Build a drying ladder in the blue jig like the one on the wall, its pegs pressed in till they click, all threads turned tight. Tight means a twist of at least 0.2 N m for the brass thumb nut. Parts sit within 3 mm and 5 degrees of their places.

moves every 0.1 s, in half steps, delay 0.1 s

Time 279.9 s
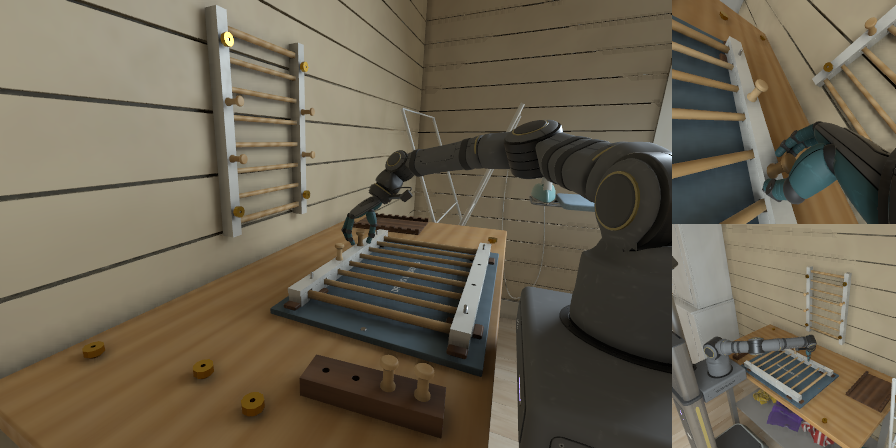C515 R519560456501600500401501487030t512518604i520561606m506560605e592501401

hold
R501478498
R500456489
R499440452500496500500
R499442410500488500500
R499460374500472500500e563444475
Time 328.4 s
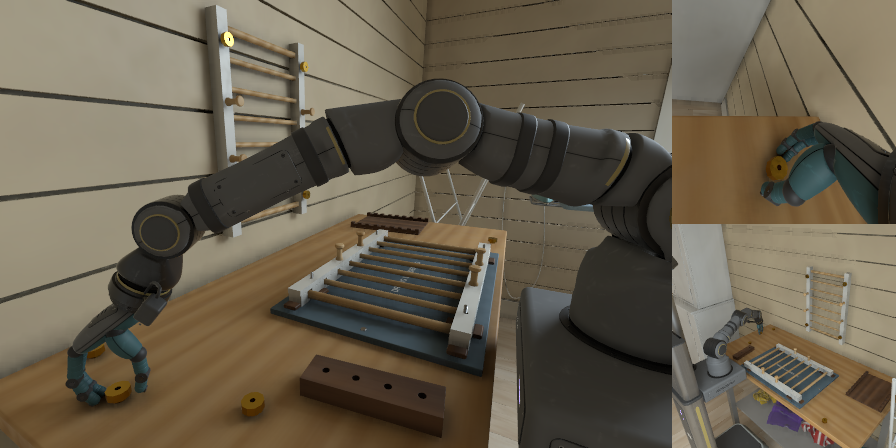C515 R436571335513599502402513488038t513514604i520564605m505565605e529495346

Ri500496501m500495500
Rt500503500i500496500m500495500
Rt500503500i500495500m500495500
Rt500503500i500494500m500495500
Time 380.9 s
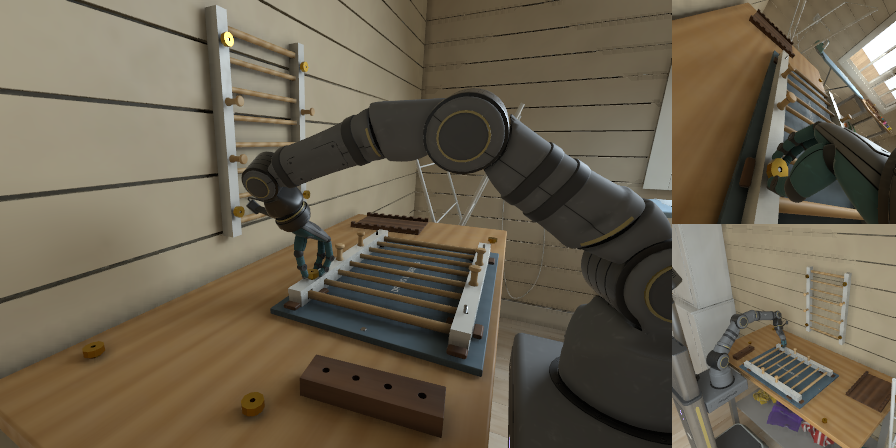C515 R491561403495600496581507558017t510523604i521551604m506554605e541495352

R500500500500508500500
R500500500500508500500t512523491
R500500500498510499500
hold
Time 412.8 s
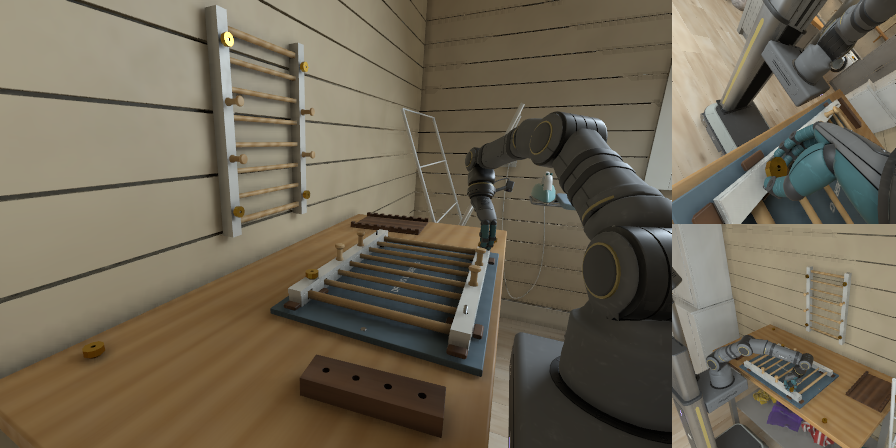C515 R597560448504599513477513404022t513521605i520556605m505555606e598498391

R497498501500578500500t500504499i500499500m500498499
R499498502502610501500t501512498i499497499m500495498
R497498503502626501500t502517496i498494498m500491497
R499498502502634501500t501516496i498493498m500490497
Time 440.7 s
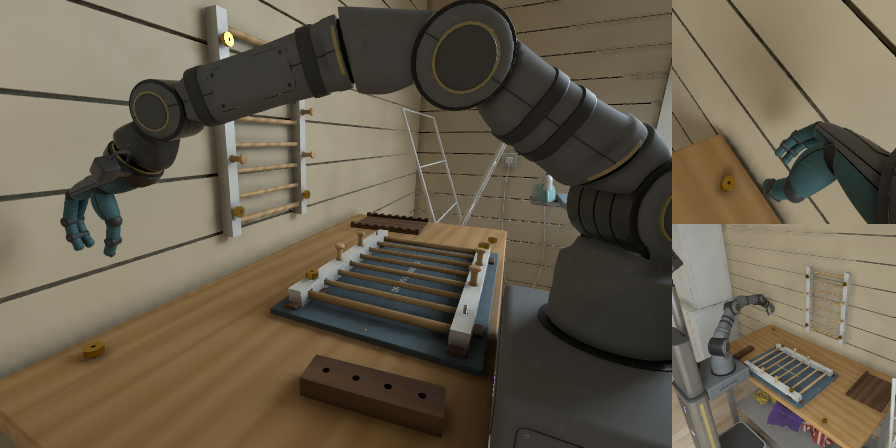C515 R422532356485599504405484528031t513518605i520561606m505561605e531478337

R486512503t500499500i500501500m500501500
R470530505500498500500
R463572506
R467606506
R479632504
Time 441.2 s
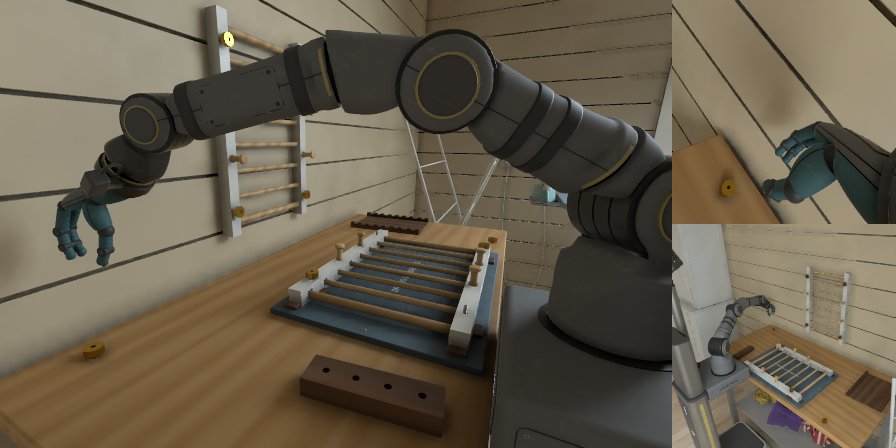C515 R418537356485599504405485527032t513517605i520562606m505562605e527485339

R488634503
R495610502
R499578502
R500540500
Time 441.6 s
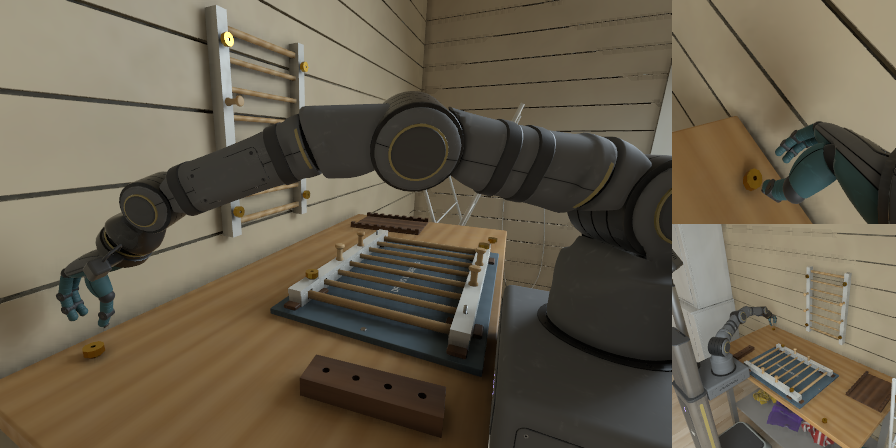C515 R414561357486599504405485527033t513517605i520562606m505562605e522499340

R502516501
hold
hold
hold
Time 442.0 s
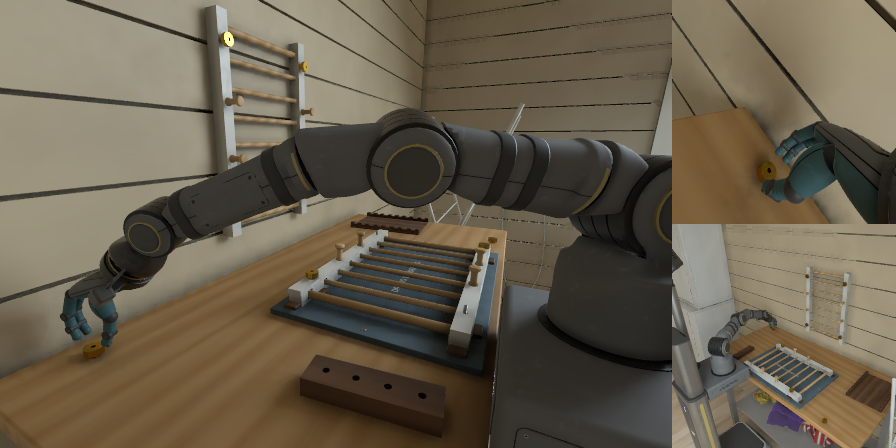C515 R414566356485599504405485527033t513517605i520562606m505562605e522502340

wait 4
R500498500
hold
hold
hold
R497506503
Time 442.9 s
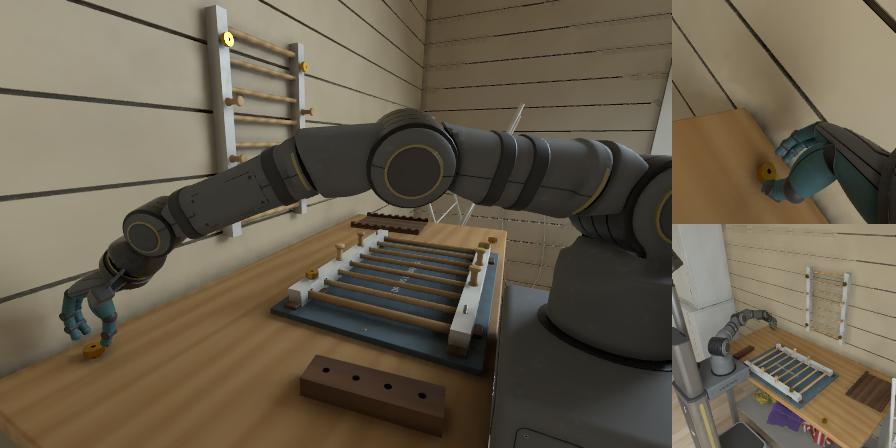C515 R414566356485599504405484527033t513517605i520562606m505562605e522502340

R495514502
R495522502500502500500
R497522501
R502518501
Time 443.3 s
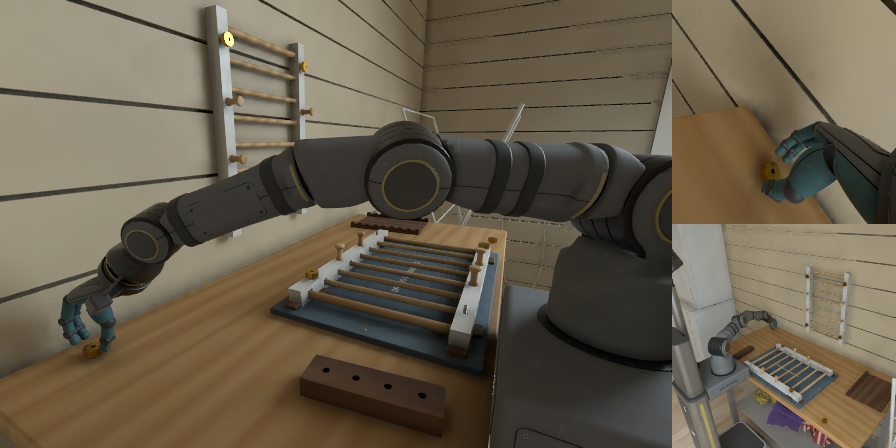C515 R413570356485599504405485527033t513517605i520562606m505562605e521506340

R501512503
hold
hold
hold
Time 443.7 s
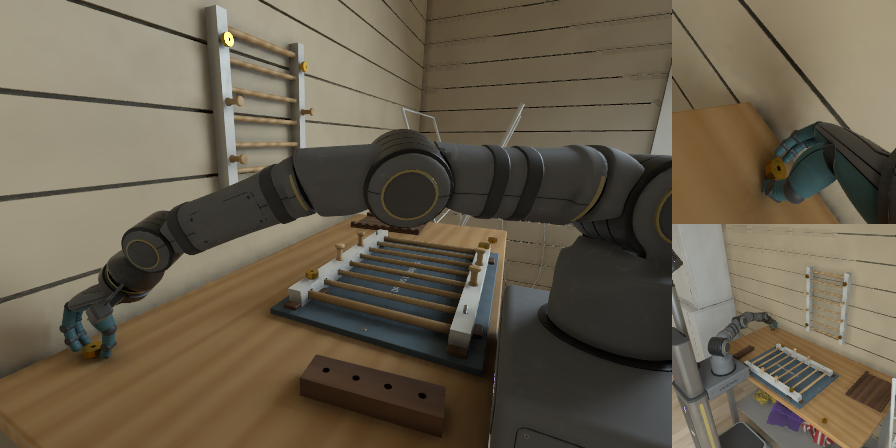C515 R413571356485599504405484527033t513517605i520562606m505562605e521507340

R502500501
R502498501
hold
R499498502
hold
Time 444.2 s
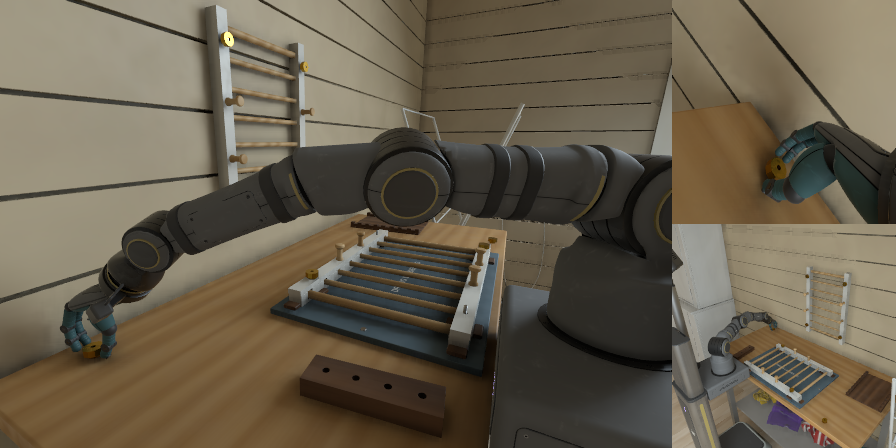C515 R414571356485599504405485528032t513517604i520562606m505562605e521507340

hold
hold
Rt500503500i500496500m500497500
Rt500505500i500494500m500495500
Rt500505500i500493500
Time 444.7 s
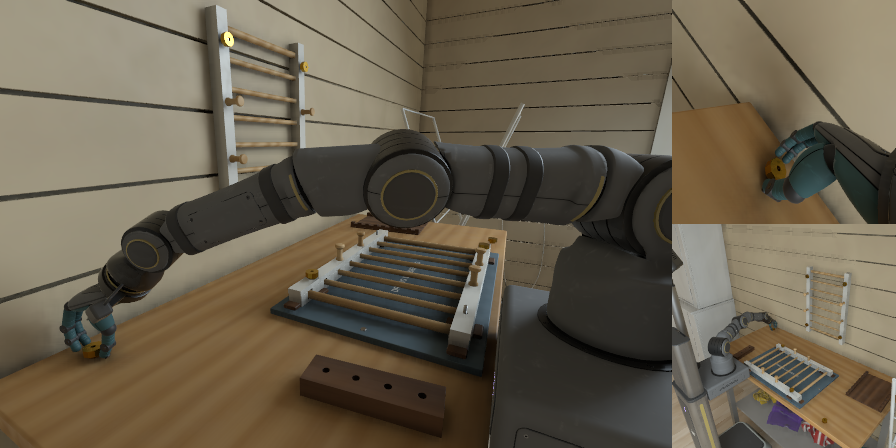C515 R413571356485599504405484527030t513518604i520560606m505561605e521507340

Rt500505500i500493500m500495500
Rt500504500i500493500m500495500
Rt500499500i500499499m500495500
Rt500502500i499496499m500499500
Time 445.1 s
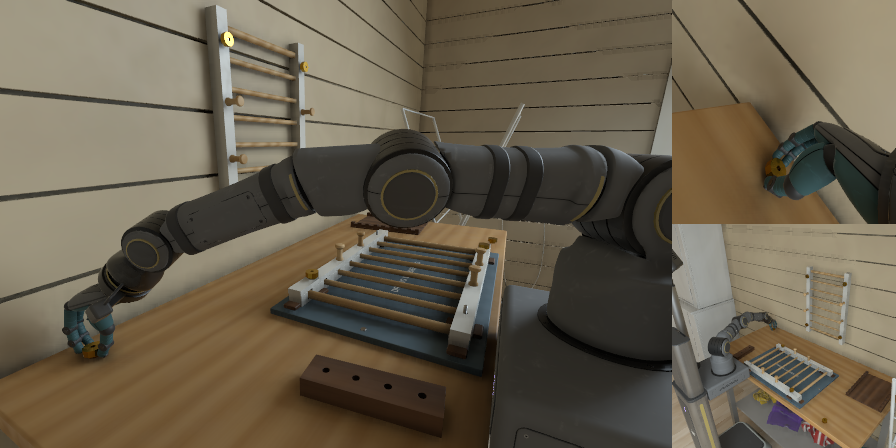C515 R413571356485599504405484527021t513521605i521554606m505555605e521507340

Rt501507498i499495498m500499499
Rt501511498i499494499m500499499
Rt501508498
hold
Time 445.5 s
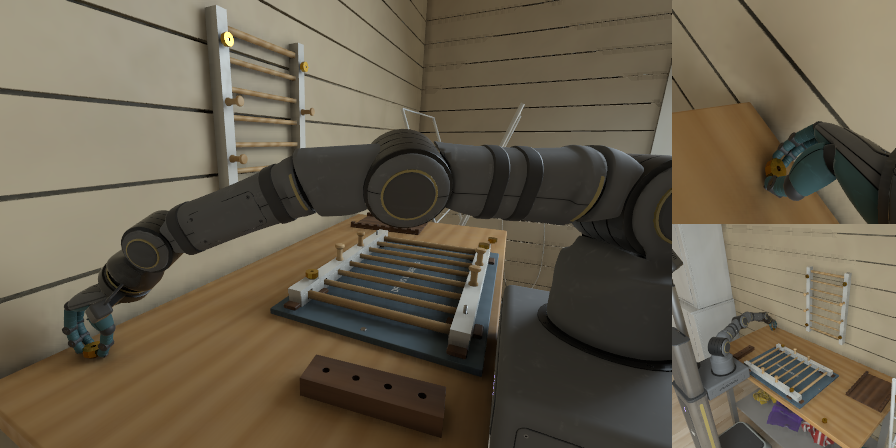C515 R413571356485599504405484527020t512521605i520554606m505555605e521507340

hold
R502494501
R502488501
R502474501
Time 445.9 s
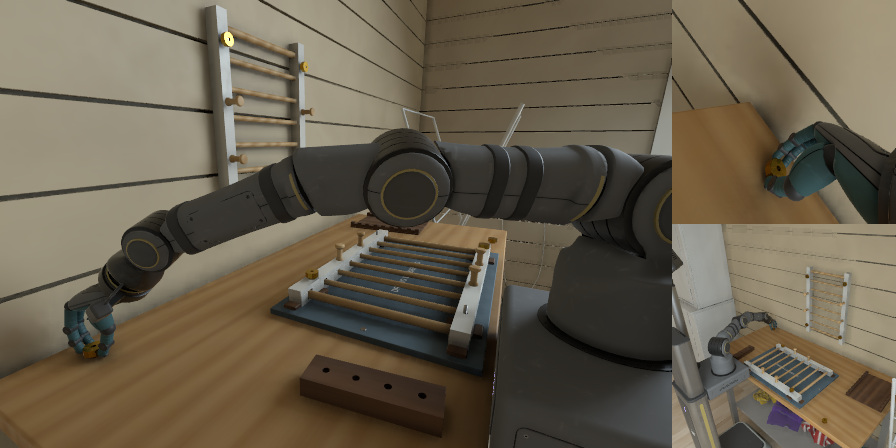C515 R413571356485599504405485528021t512521604i520554606m505555605e521507340

R502458501
R502434501
R507414499
R524404490
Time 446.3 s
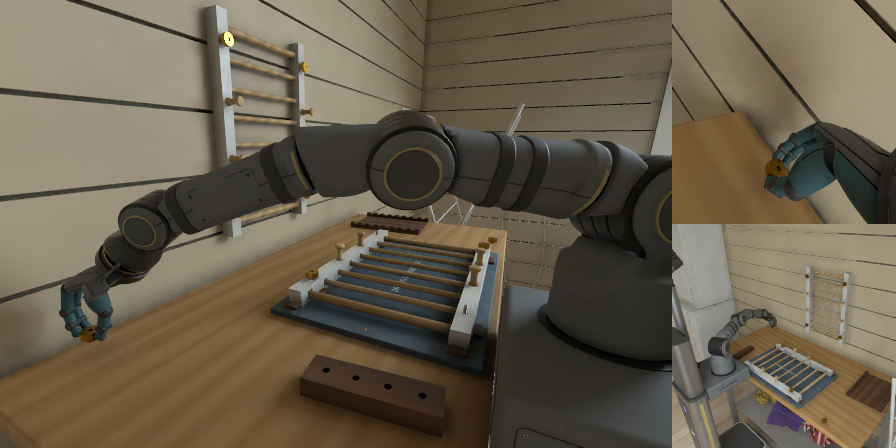C515 R413562356485599504405484528021t512521604i520554606m505555605e522502340

R541410480
R547436476
R543466481500500500500t501508498m500498499
R526490489
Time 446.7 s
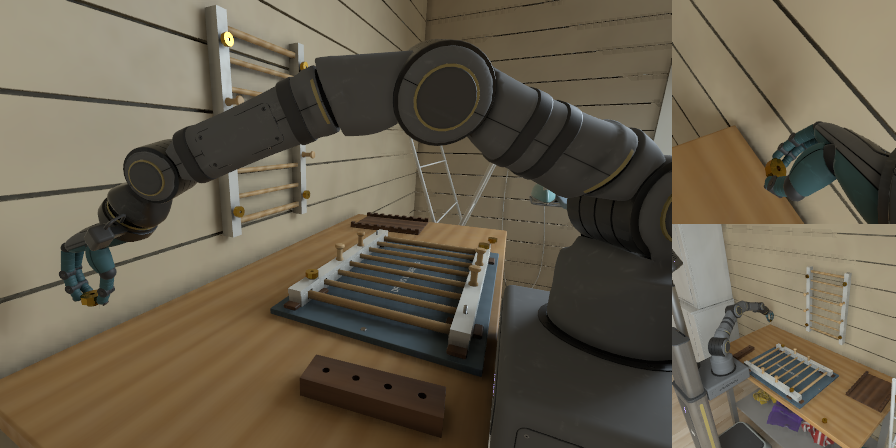C515 R420548353485599504405484527020t512521604i520554606m505555605e527486336

hold
Ri499494498
hold
hold
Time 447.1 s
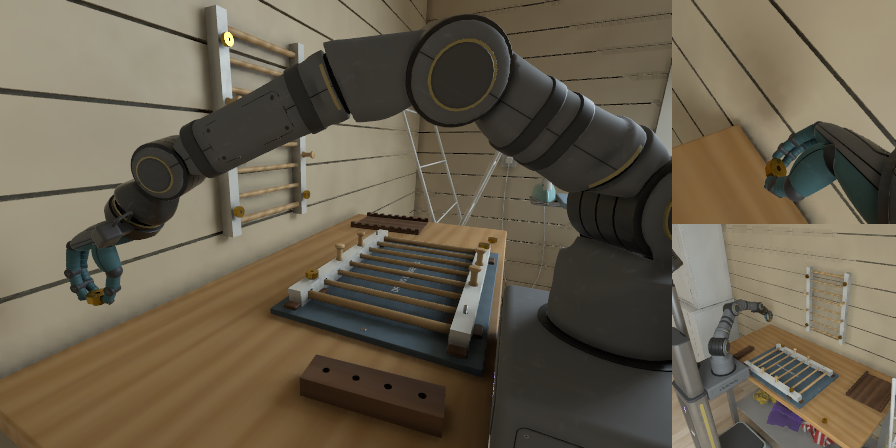C515 R422547352485599505405484527020t512521604i520554606m505555605e529482334

B498496500
B492486500
B486474500
R508494506 B484470499
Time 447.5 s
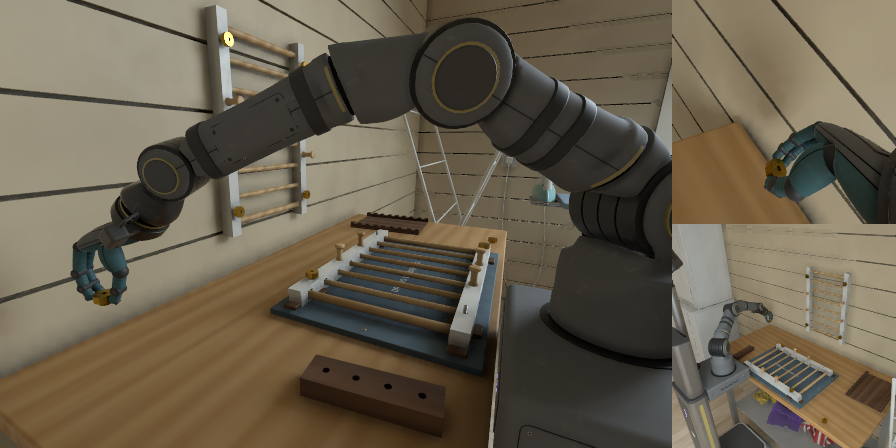C515 R425548353485599505405485527020t512521604i520554606m505555605e531482336

B488476499
B494488500
Rt502508499 B499492500
B501486500
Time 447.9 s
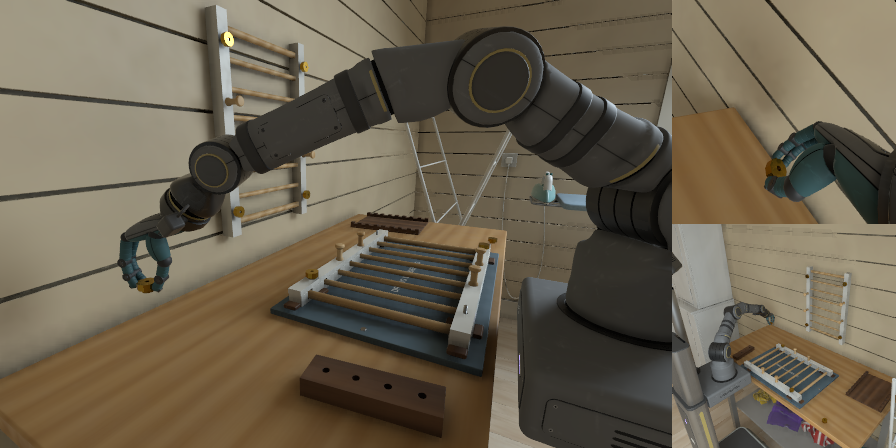C515 R434547360485599504405484528020t512521604i520554606m505555605e541482342

B501475500
B500464500
B500455499
R502498501 B500447499
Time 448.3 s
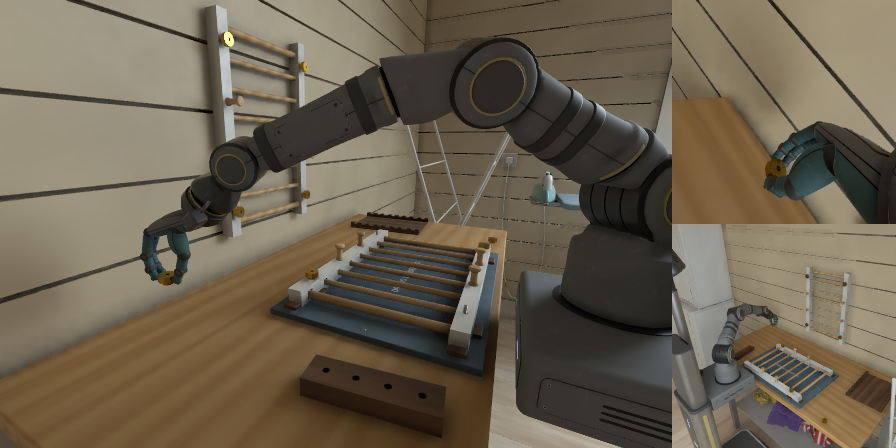C515 R439547370485599505405484528020t512521605i520554606m505555605e545481350

B500441499
B500436499
B500432499
B500429500
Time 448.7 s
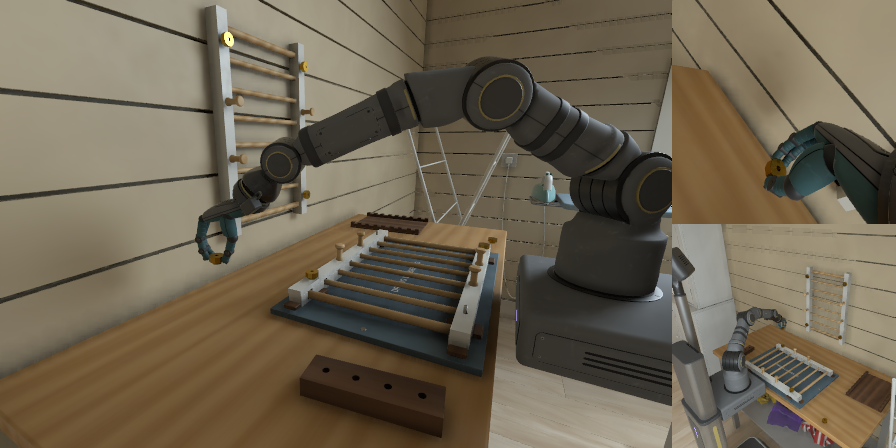C515 R452547396485599505405484528020t512521605i520554606m505555605e559482378

B500429500
B500430499
B500432499
B500435499
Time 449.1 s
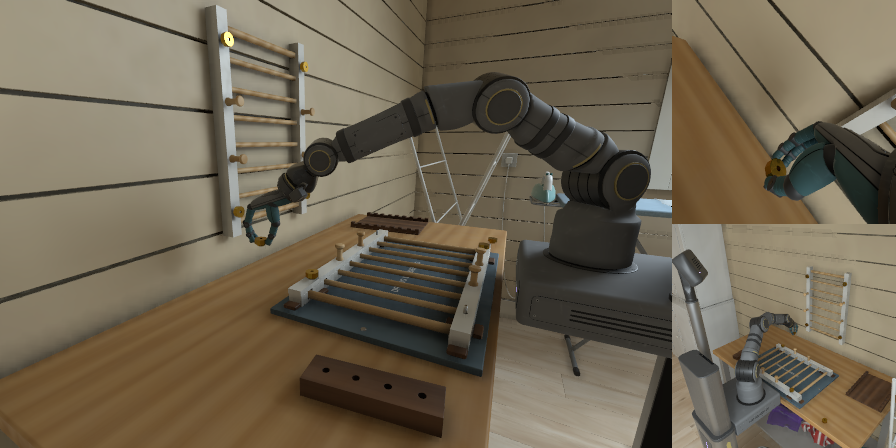C515 R465547419485599505405484528020t512521605i520554606m505555605e570482398

B499440499
B499446499
B500454500
B501462500
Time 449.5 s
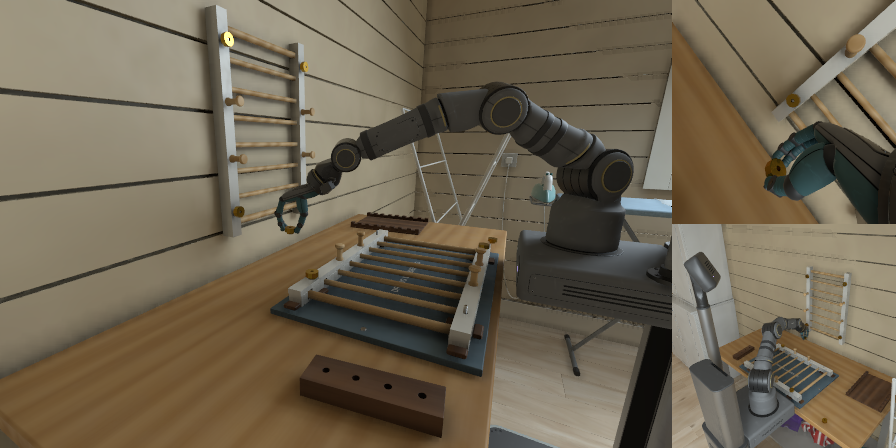C515 R477547441485599505405484528020t512521605i520554606m505555605e582482420

B500472500
B500482499
B500492500
hold
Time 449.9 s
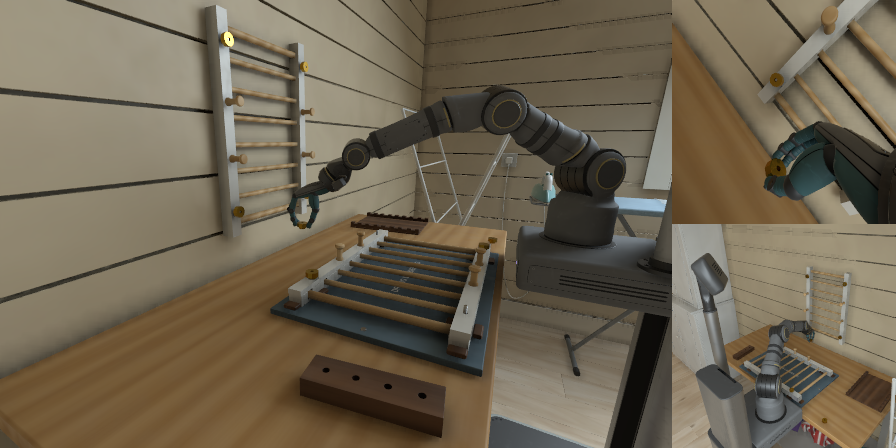C515 R482547451485599505405484528020t512521605i520554606m505555605e588482431

hold
Rt502509498
hold
hold
hold
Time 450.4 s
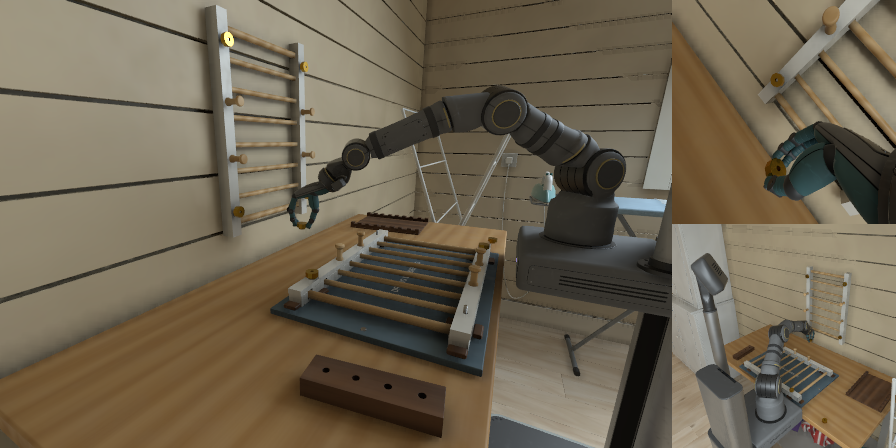C515 R481547450485599505405484528020t513521605i520554606m505555605e588482432

R501502503
R501514503e500514500
R502530501t502509498e500532500
R502548501e500548500
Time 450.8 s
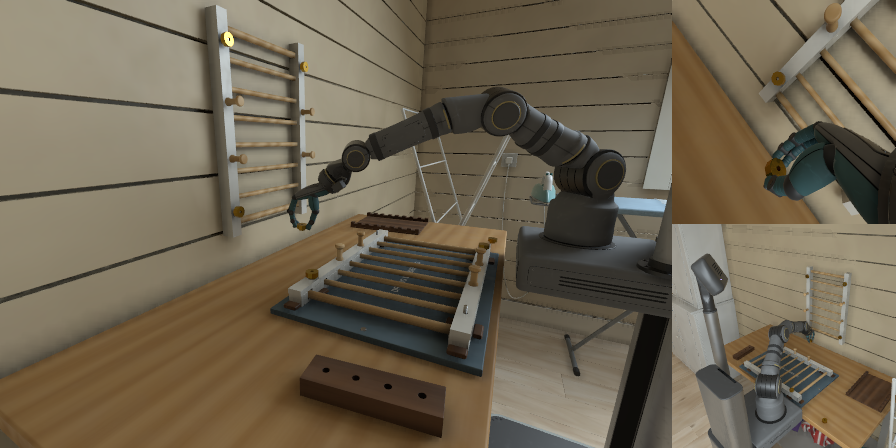C515 R482549450485599505405484528020t513521605i520554606m505555605e588482432

R500558500e498554499
R501556503t502510498e498552499
R501550503e500550500
R501546503e500550500
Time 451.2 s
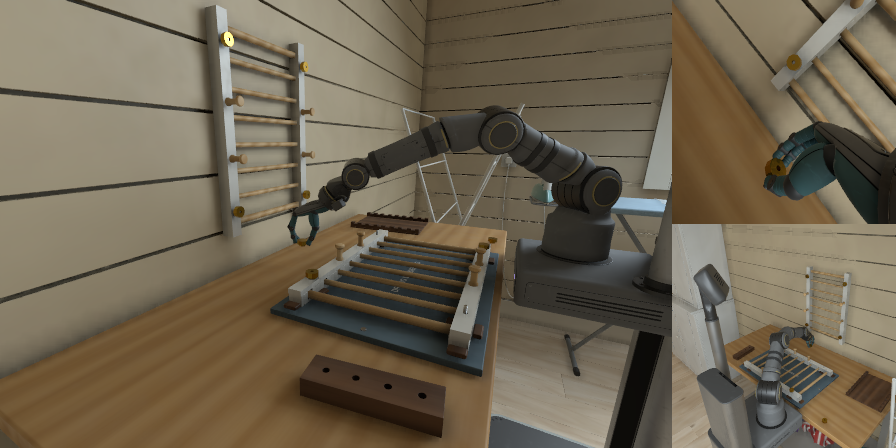C515 R481560450485599505405484528020t513521605i520554606m505555605e588492432

R502544501e500548500
R500532500e502542501
hold
R501502503
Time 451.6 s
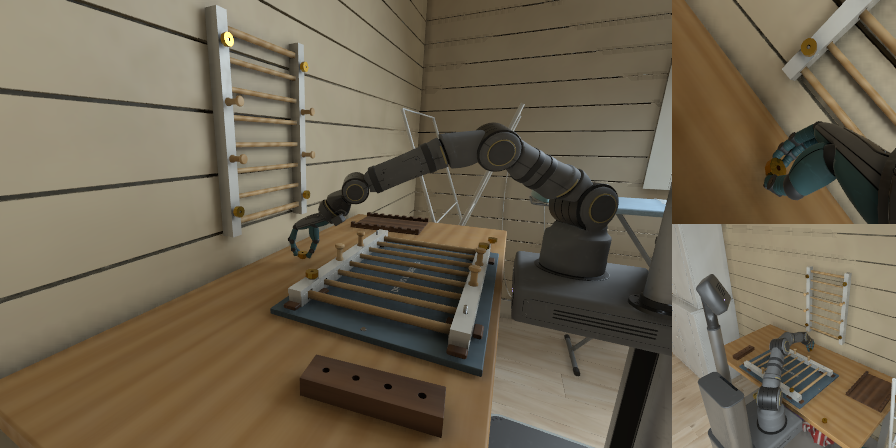C515 R481567450485599505405484528020t513522605i520554606m505555605e588500432

hold
hold
hold
hold
R502492501
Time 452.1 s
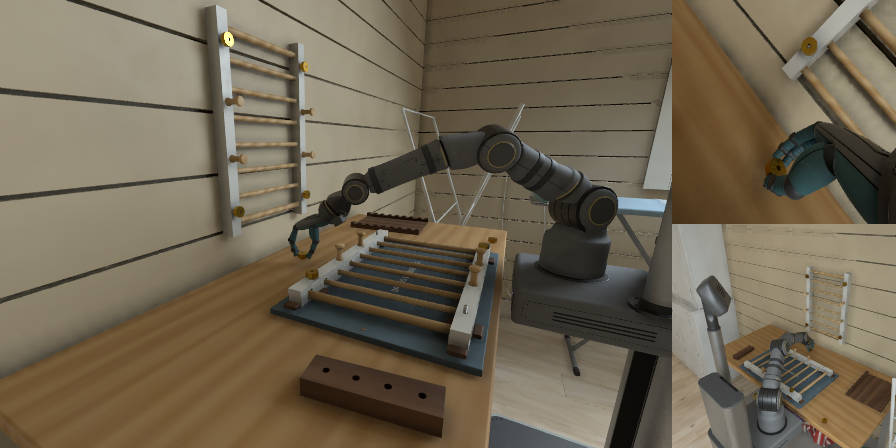C515 R482567450485599505405484528020t513522605i520554606m505555605e588501432

R502484501t500509498
R503464497
R508446490
R522424468500494500500
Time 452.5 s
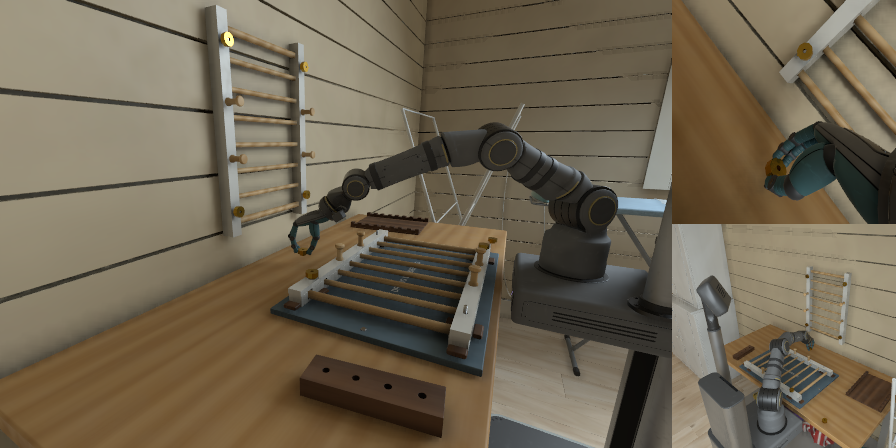C515 R482563450485599505405484528020t512522605i520554606m505555605e589500432

R538418444500482500500
R552434422498456499500
R561462408498428499500
R565484405501406498500
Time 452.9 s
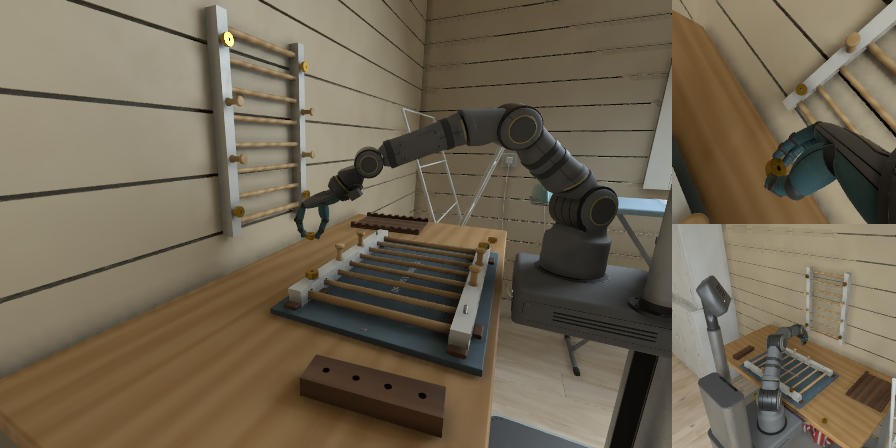C515 R489551438484599502402484512020t512522605i520554606m505555605e597490431

R565492405500394500500
R565494410498390499500
R568494413497390501500t502509498
R572494415497390501500
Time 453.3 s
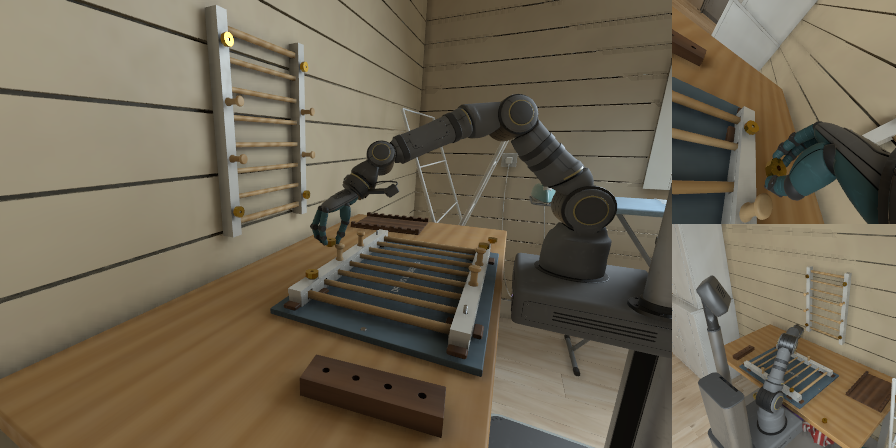C515 R501550421487599493415486449020t512522605i520554606m505555605e603485447

R573494417496390500500
R574496420496390498500
R576498421496390498500
R578500420498390499500
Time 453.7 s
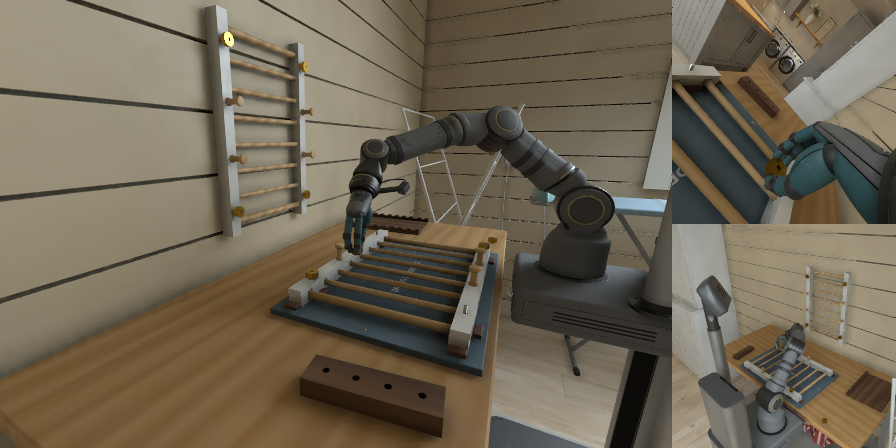C515 R515549405494599486467485407020t512522605i520554606m505555605e599491455

R579500422498390499500
R581500423499390497500
R581500423499390497500
R581502423501392498500
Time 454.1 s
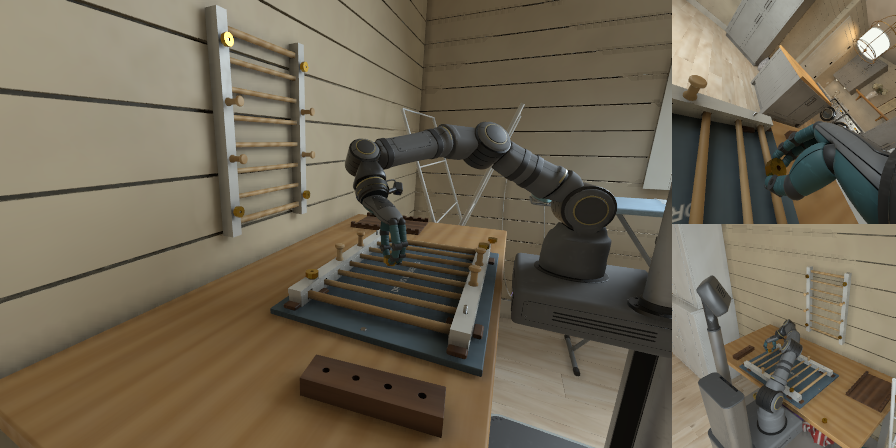C515 R530549390505599486535485408020t512522605i520554606m505555605e590500448

R582504421500394500500
R586506416500404500500
R586510416501422498500
R574514431501452498500
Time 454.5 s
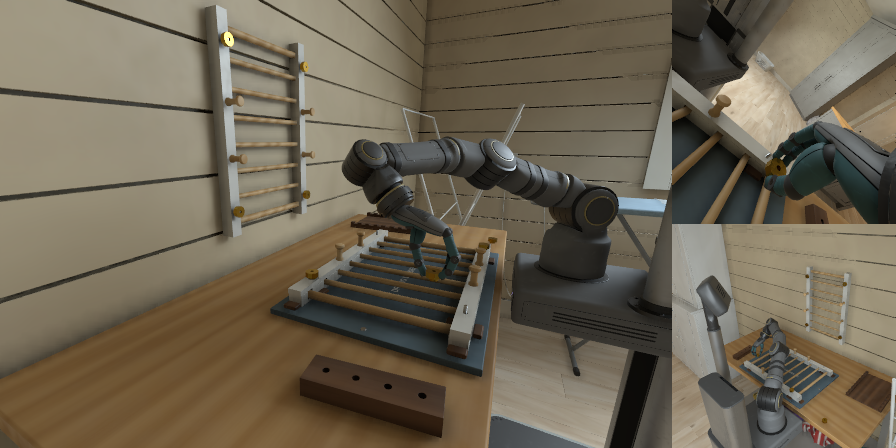C515 R545550375512599492584485447020t512522605i520554606m505555605e585510429

R554518453501476498500
R529512477
R512506492
hold
